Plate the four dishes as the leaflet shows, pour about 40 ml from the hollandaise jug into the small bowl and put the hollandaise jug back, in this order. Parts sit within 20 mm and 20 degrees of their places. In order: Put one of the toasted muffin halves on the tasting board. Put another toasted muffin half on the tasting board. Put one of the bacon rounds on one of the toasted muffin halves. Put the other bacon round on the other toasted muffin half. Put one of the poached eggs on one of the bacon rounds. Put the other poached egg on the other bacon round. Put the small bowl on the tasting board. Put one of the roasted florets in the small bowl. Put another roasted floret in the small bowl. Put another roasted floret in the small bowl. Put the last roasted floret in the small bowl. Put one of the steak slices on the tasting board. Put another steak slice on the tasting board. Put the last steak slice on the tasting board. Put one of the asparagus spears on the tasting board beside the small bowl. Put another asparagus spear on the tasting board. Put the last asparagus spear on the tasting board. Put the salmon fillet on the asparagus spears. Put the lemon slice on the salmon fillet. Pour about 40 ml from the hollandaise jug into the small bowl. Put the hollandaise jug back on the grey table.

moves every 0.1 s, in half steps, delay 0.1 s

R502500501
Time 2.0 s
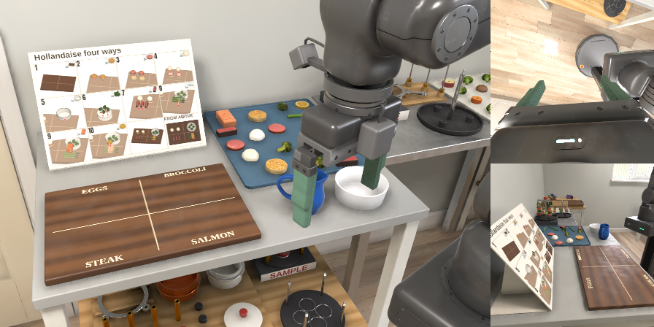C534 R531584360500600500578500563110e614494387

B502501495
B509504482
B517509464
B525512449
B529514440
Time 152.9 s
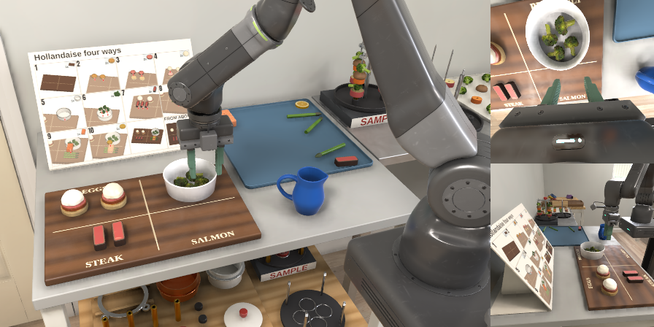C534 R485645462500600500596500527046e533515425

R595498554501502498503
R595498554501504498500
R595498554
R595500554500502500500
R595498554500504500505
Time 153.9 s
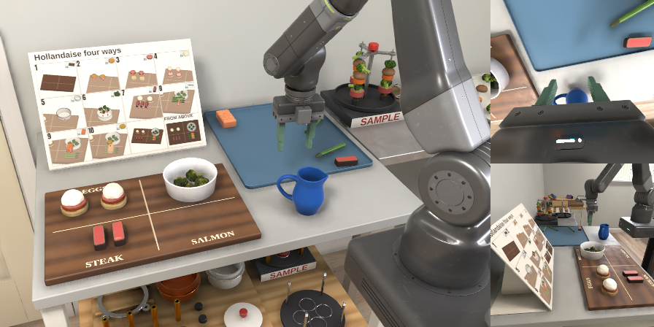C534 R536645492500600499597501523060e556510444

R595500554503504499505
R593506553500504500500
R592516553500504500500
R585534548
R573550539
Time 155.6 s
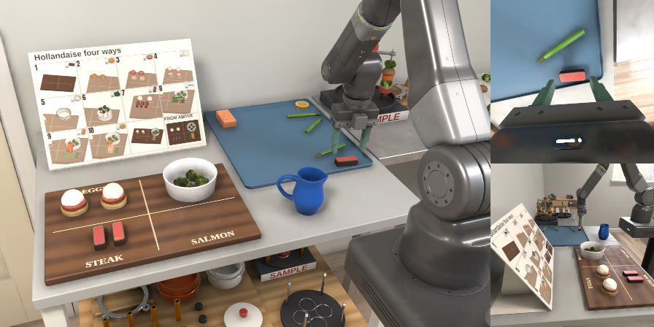C534 R573660513500600500598500519068e571520468

hold
R501522496
R501542496500500500497
R499542497500498500500
R499530497
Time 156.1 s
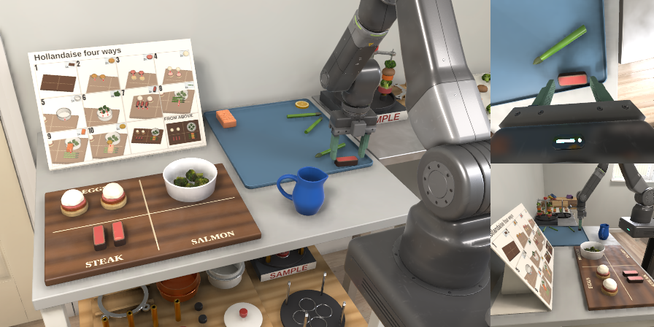C534 R573666513500600500598500519068e570524471

R499514496
R501504498500500500497
R501498498
hold
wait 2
R501498498500500500497
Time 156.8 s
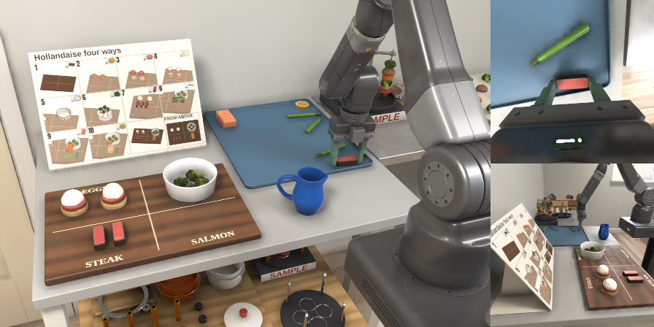C534 R573669513500600500598500520062e569526474

hold
R500498500500500500497
hold
R501500498
hold
hold
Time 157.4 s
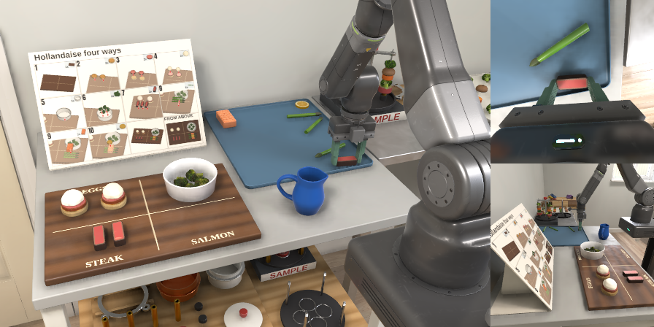C534 R573669513500600499598500520058e569526474

hold
R501490498
R501482498
R501472498
R501468498
R501478498
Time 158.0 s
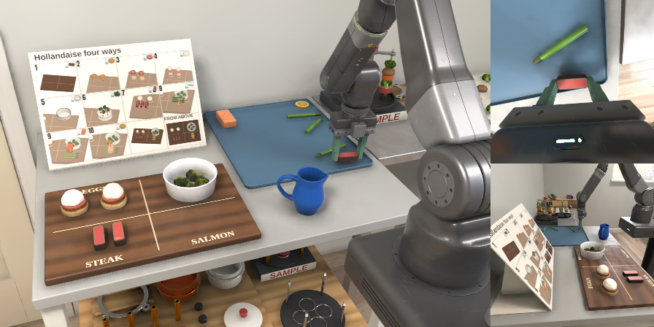C534 R573665513500600499598500520058e569524472

hold
hold
R497478497
R491454495
R476434485
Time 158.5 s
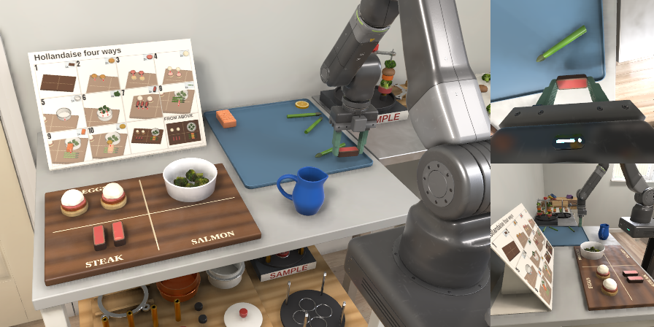C534 R572660513500600499598500520058e570521469

R458428474500502500500
R441438464500506500500
R430458458500514500500
R428476457500524500500
R428488457500532500500
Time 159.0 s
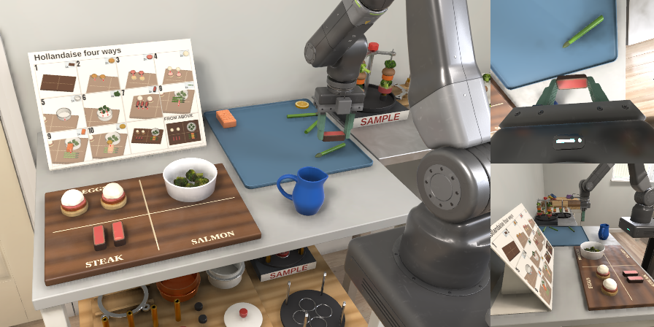C534 R558645504500600500599500512058e567511453

R421494454500532500500
R412496449500528500500
R407498445499526502500
R405498444499526502500
R405500444499526502500
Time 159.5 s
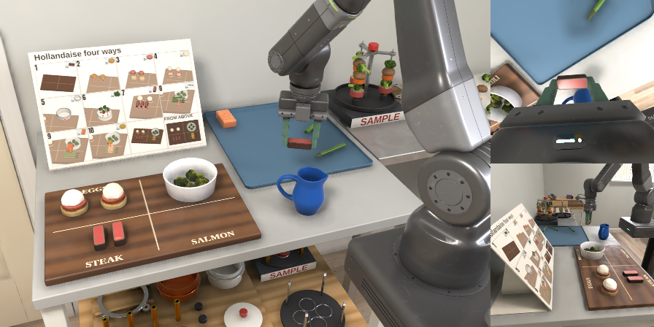C534 R535644491501600500599499484058e557509443

R407500445499524502500
R407498445502524501500
R407498445500526500500
R407500445499526502500
R407500447499526502500
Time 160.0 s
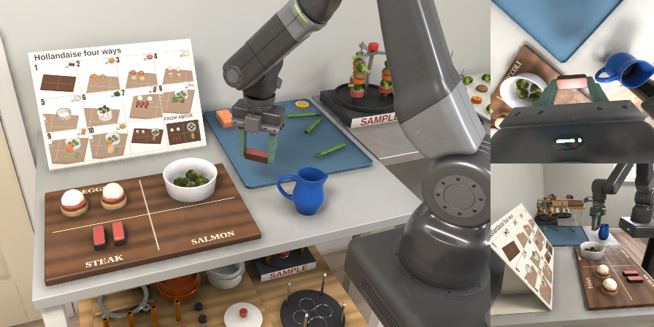C534 R508644476501600500592499461058e545511434

R407498445499526502500
R409498446499524502500
R409498446499524502500
R409500446500526500500
R407498445500526500500
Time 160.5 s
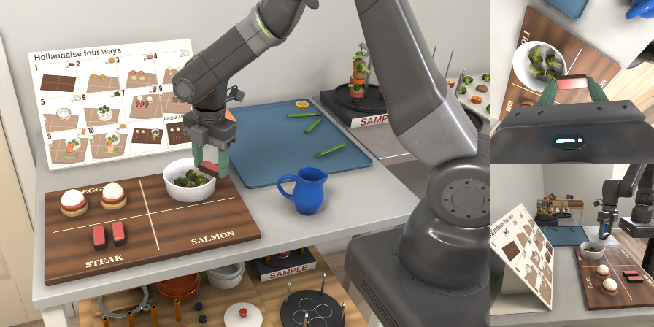C534 R482644461501600500580500440058e533515425

R407498445499524502500
R408498447499524502500
R408498447499526502500
R407498445499526502500
R409500446499526502500
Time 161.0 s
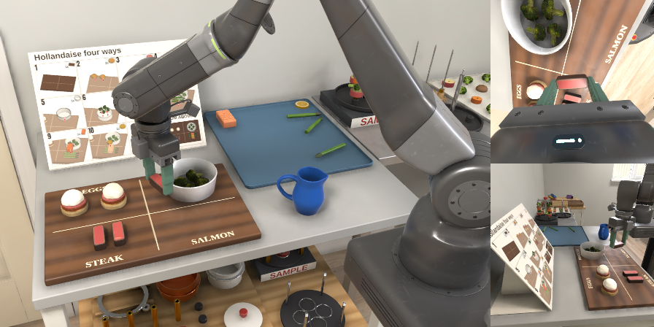C534 R456644446501600500563500423058e520523417

R411500446502528501500
R414500449502530501500
R425504455499532502500
R435510461499532502500
R433526461499520502500
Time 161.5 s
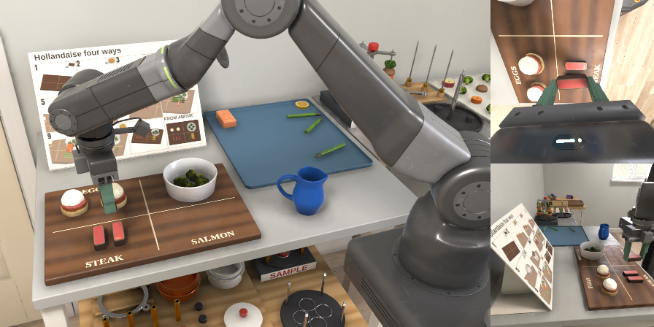C534 R433645433501600500539500408058e508535410

R430546459
R448564468
R471570481
R488556491
R498538499
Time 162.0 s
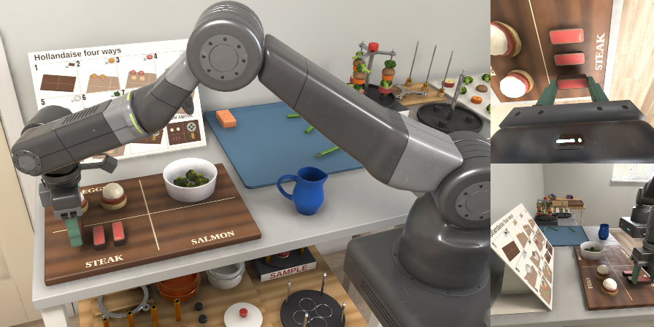C534 R419660425501600500534500406058e497552405

R502524501
R502516501
hold
R503500499
hold
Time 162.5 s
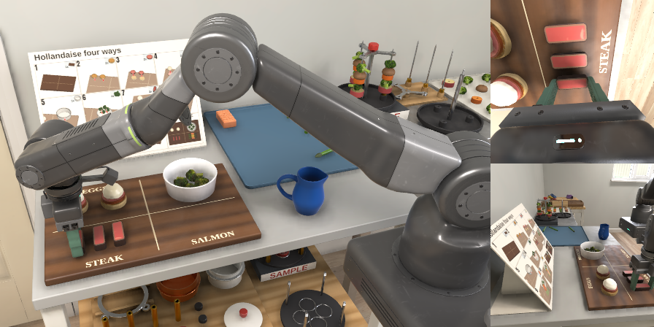C534 R419665425500600500534500406058e495556405

hold
R502500501500502500508
hold
hold
hold
hold
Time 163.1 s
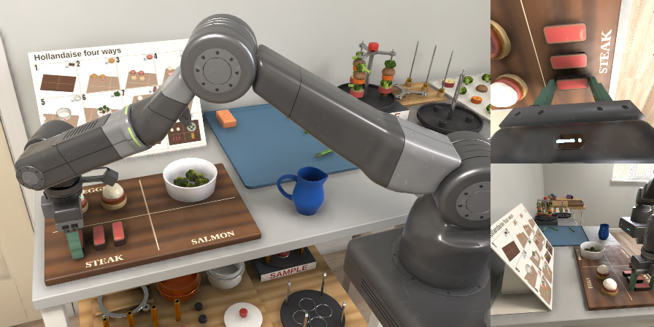C534 R419666425500600500533500406066e495556405

hold
hold
R504496499
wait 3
R504482501
R505462504
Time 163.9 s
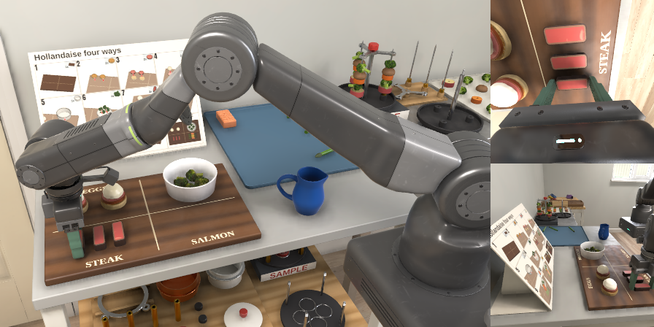C534 R419665425500600500533500406066e495556405

R517446517
R533440533500500500497
R552450557
R565466573
R572482582500502500500
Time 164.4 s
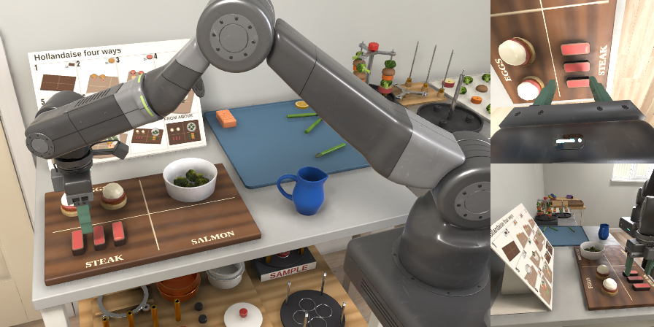C534 R426653432500600500533500406066e501545409

R574492584500502500494
R575498585501502498500
R575498585501502498497
R574498582
R574498582502502501497
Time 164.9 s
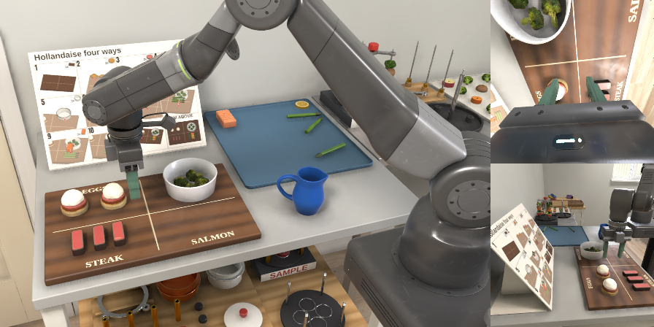C534 R445651456500600500532500405054e511535422

R574498584
R574498582500502500497
R574498582
R574496582501502498500
R574498584
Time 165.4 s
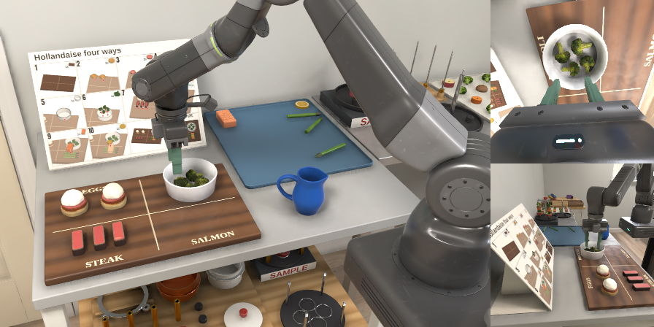C534 R465651479500600500530500405048e520530435

R574498584500502500495
R576498583500504500500
R576498583502504501497
R574498582
R574498582
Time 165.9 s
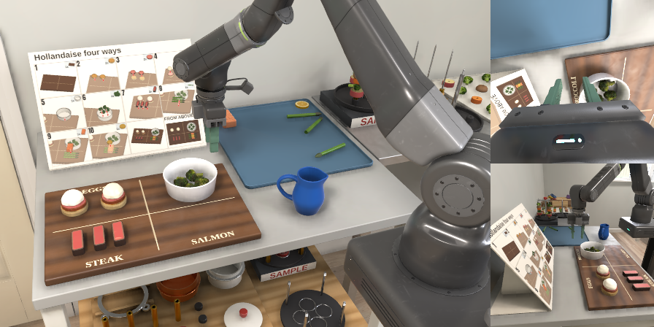C534 R485651502500600500528500404040e529529449

R574498584501502498500
R574498584501502498495
R574498582500502500500
R574498582500502500497
R574498582
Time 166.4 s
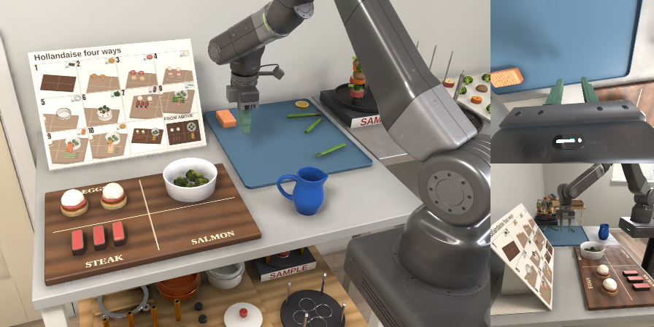C534 R505651525500600500526500403035e538532463

R574500584502502501497
R574498584
R574498582500502500500
R574498582
R574500582501502498492
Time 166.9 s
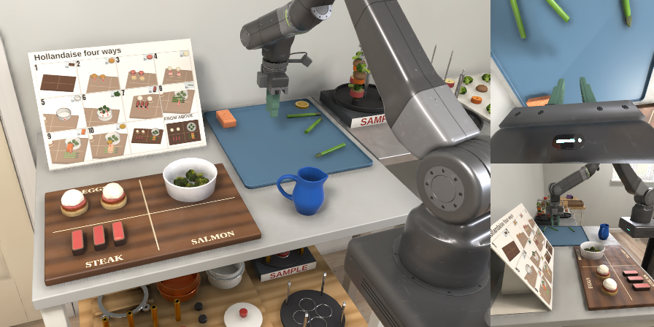C534 R525650549500600500525500403029e549539476

R572500582503504499500
R572504582502504501500
R570514581
R566524575
R547534553
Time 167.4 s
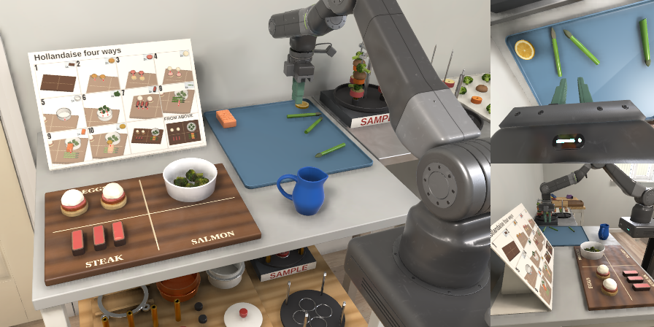C534 R545652572500600500522500403021e559552490

R528538529
R512526513
R503510503
hold
hold
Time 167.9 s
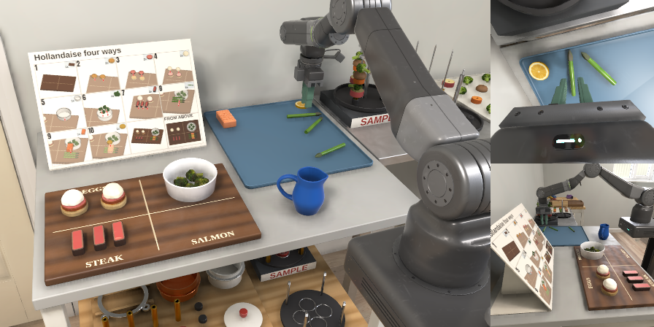C534 R552660580500600500522500403021e562562496

R500498500
hold
hold
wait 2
R499498496
hold
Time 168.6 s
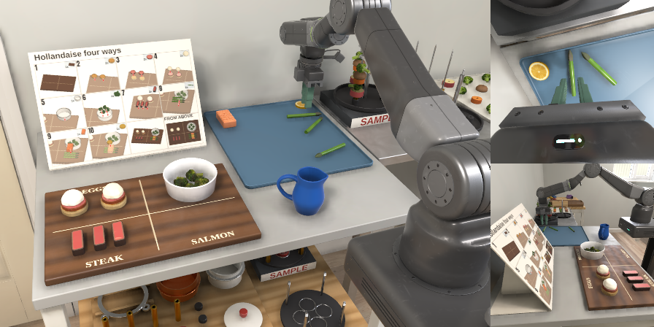C534 R552660581500600500522500403021e562563496

R499498497
hold
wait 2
R498522499500502500500
R498544499500502500497
R498546499
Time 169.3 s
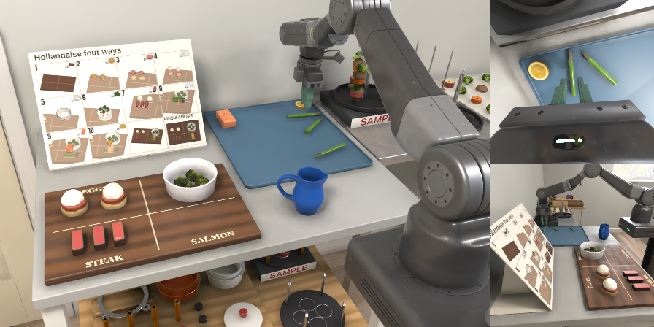C534 R552662580500600500522500402021e562564497

R501530498
R501514498
hold
R501500498500500500497
hold
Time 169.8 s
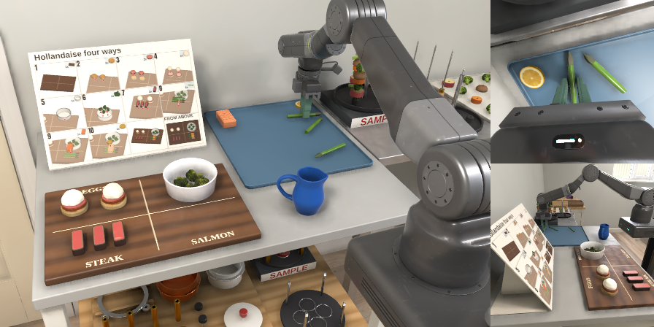C534 R552669581500600500521500402018e561568498

hold
hold
R501498498500500500497
R501498498500500500496
hold
